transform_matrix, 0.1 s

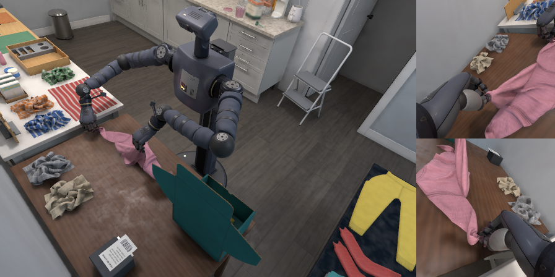R 504 -333 27, -11 8 -99, 60 80 0, 0, tips 15 40 125, 22 53 127, 2 49 125, -13 47 121, -28 49 109. L 453 48 168, -1 -5 -100, -95 31 0, 0, tips 17 -49 122, 20 -64 125, 5 -45 124, -13 -51 122, -28 -53 110. Base. Camera 877 757 1057, -56 -43 -71, -69 72 11
right matrix: -0.795 0.596 -0.115 0.504 0.590 0.803 0.083 -0.333 0.141 -0.002 -0.990 0.027; gripper: 0.000; thumb: 0.015 0.040 0.125; index: 0.022 0.053 0.127; middle: 0.002 0.049 0.125; ring: -0.013 0.047 0.121; little: -0.028 0.049 0.109
left matrix: -0.312 -0.950 -0.013 0.453 -0.949 0.312 -0.053 0.048 0.055 -0.004 -0.998 0.168; gripper: 0.000; thumb: 0.017 -0.049 0.122; index: 0.020 -0.064 0.125; middle: 0.005 -0.045 0.124; ring: -0.013 -0.051 0.122; little: -0.028 -0.053 0.110
base: 0.000 0.000 0.000

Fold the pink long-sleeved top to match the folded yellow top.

right thumb: 0.019 0.067 0.111; index: 0.020 0.038 0.119; middle: 0.004 0.047 0.122; ring: -0.013 0.052 0.122; little: -0.028 0.055 0.110
left matrix: -0.311 -0.950 -0.013 0.454 -0.949 0.312 -0.053 0.049 0.055 -0.004 -0.998 0.168; thumb: 0.021 -0.083 0.100; index: 0.020 -0.042 0.116; middle: 0.005 -0.037 0.119
